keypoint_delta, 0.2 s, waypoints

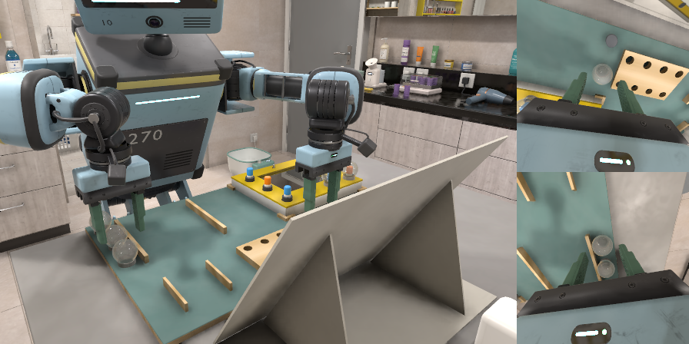R -240 339 588, 0 100 0, -77 0 -63, 57. L 127 340 699, 0 100 0, -78 0 -63, 57. Base. Camera 420, 0 37 93, 100 0 0

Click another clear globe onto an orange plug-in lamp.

R500500500 L496511502505501499505499499
